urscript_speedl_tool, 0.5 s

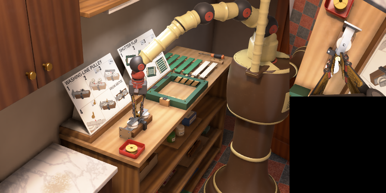R -26 1055 1727, 0 100 0, -100 0 3, 17. Base. Camera 1148, 0 49 87, 100 -1 0

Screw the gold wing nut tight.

speedl(in_tool([0.012, -0.024, -0.144, 0.00, 0.00, 0.00]), a=5)
rq_move(115)
set_base([0.000, 0.000, 0.000])
